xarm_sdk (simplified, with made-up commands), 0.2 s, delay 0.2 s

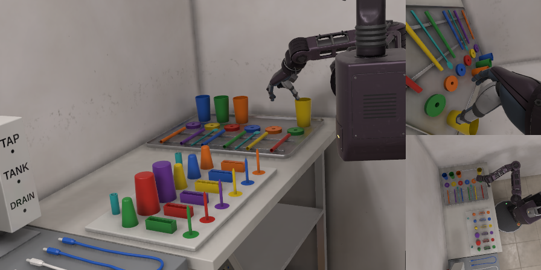R 244 -548 137, -22 -40 -89, 91 -41 -4, 74, tips 13 -4 105, 20 83 106, 5 83 106, -8 34 55, -18 33 50. Base. Camera 226 1197 555, 16 -94 -29, -99 -14 -9
arm.set_servo_cartesian([243.7, -547.9, 136.6, -177.4, 27.0, 66.7])
arm.set_gripper_position(784)
arm.move_thumb(13.0, -4.2, 104.6)
arm.move_index(20.4, 82.8, 105.5)
arm.move_middle(5.5, 82.6, 105.8)
arm.move_ring(-8.4, 33.5, 55.4)
arm.move_little(-17.8, 33.0, 49.8)
base.move(0.0, 0.0, 0.0)

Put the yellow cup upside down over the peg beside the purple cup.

arm.set_servo_cartesian([193.5, -631.4, 119.8, -179.3, 40.9, 57.2])
arm.set_gripper_position(786)
arm.move_index(20.3, 82.0, 105.3)
arm.move_ring(-8.4, 33.6, 55.9)
arm.move_little(-17.6, 32.9, 49.8)
base.move(0.0, -0.1, 0.0)
